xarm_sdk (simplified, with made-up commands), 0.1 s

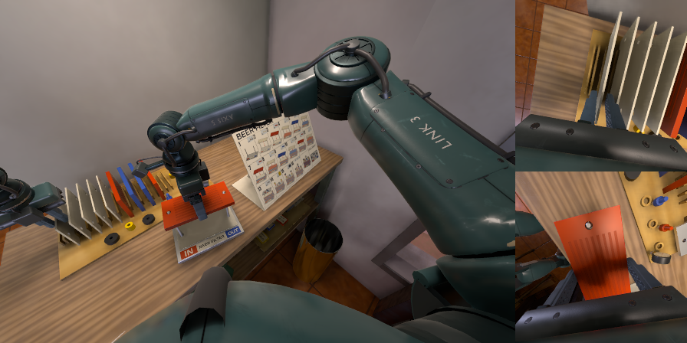R 426 78 136, 0 0 -100, 96 27 0, 87. L 478 460 93, 22 14 -97, 50 -87 -1, 16. Base. Camera 111 -18 503, 73 -16 -67, -21 -98 0
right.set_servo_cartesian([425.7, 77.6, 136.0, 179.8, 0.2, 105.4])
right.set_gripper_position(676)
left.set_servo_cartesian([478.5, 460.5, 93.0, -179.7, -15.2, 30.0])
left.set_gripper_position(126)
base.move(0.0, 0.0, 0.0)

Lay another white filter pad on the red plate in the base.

right.set_servo_cartesian([425.9, 77.6, 106.2, 179.8, 0.2, 105.4])
right.set_gripper_position(615)
left.set_servo_cartesian([478.5, 460.5, 88.6, -179.7, -15.2, 30.2])
left.set_gripper_position(2)
